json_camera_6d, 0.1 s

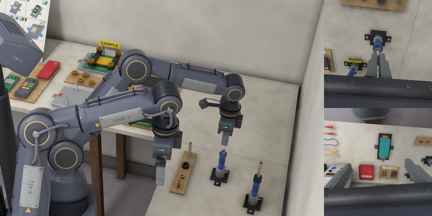R 2 151 1432, -4 78 63, 12 -62 78, 110. L 211 110 1805, -4 78 63, 26 -60 76, 4. Base. Camera 2181, 4 -78 -63
{"right": {"position": [0.002, 0.151, 1.432], "rotation": [-0.992, -0.104, 0.066, 0.117, -0.620, 0.776], "gripper": 0.110}, "left": {"position": [0.211, 0.110, 1.805], "rotation": [-0.964, -0.196, 0.183, 0.265, -0.598, 0.757], "gripper": 0.004}, "base": [0.000, 0.000, 0.000]}

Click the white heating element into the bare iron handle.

{"right": {"position": [0.002, 0.151, 1.432], "rotation": [-0.992, -0.104, 0.067, 0.117, -0.619, 0.776], "gripper": 0.110}, "left": {"position": [0.212, 0.115, 1.810], "rotation": [-0.964, -0.196, 0.182, 0.264, -0.598, 0.757], "gripper": 0.000}, "base": [0.000, 0.000, 0.000]}
